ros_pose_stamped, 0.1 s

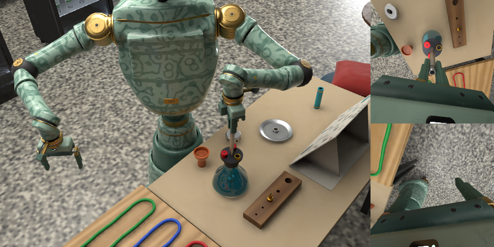R 415 -390 214, 0 0 -100, 0 -100 0, 110. L 373 218 317, -1 1 -100, 97 24 -1, 16. Base. Camera 1341 94 1213, -75 -3 -67, 1 100 -6
right_pose: {position: {x: 0.4146, y: -0.3899, z: 0.2135}, orientation: {x: 1.000, y: 0.000, z: 0.000, w: 0.000}}
right_gripper: {position: 0.1100}
left_pose: {position: {x: 0.3725, y: 0.2176, z: 0.3171}, orientation: {x: -0.617, y: -0.787, z: 0.000, w: 0.005}}
left_gripper: {position: 0.0156}
base: {forward: 0.0000, left: 0.0000, turn_left: 0.000}

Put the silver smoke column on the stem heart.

right_pose: {position: {x: 0.4153, y: -0.3899, z: 0.2132}, orientation: {x: 1.000, y: 0.000, z: 0.000, w: 0.000}}
left_pose: {position: {x: 0.3738, y: 0.2165, z: 0.3138}, orientation: {x: -0.773, y: -0.634, z: -0.001, w: 0.005}}
left_gripper: {position: 0.0097}
